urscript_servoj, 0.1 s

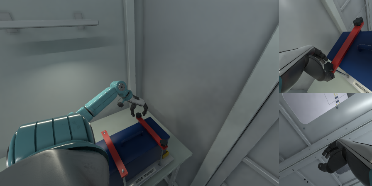R joints -12 30 23 131 15 -57 5, 432 -444 1026, 43 -31 -85, 89 -2 46, 30, tips 15 24 124, 21 69 125, 4 69 125. L joints -6 50 30 91 73 -74 -38, 387 538 951, 0 0 -100, -94 34 0, 47, tips 15 -16 125, 21 -77 125, 4 -78 126. Torso joints 383. Base. Head 57 33. Camera 93 75 1460, 46 70 -54, 84 -54 0
servoj([-0.2148, 0.5228, 0.3965, 2.2936, 0.2701, -0.9919, 0.0935]) # right
rq_move(176) # right
set_thumb([0.015, 0.024, 0.124]) # right
set_index([0.021, 0.069, 0.125]) # right
set_middle([0.004, 0.069, 0.125]) # right
servoj([-0.1005, 0.8771, 0.5154, 1.5870, 1.2702, -1.2919, -0.6717]) # left
rq_move(130) # left
set_thumb([0.015, -0.016, 0.125]) # left
set_index([0.021, -0.077, 0.125]) # left
set_middle([0.004, -0.078, 0.126]) # left
set_torso([0.383])
set_base([0.000, 0.000, 0.0000])
set_head([0.9954, 0.5750])

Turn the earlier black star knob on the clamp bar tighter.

set_middle([0.005, 0.068, 0.125]) # right
servoj([-0.1009, 0.8733, 0.5134, 1.5853, 1.2669, -1.2871, -0.6735]) # left
rq_move(158) # left
set_thumb([0.015, -0.022, 0.125]) # left
set_index([0.021, -0.072, 0.125]) # left
set_middle([0.004, -0.073, 0.126]) # left
set_base([0.000, 0.000, 0.0001])
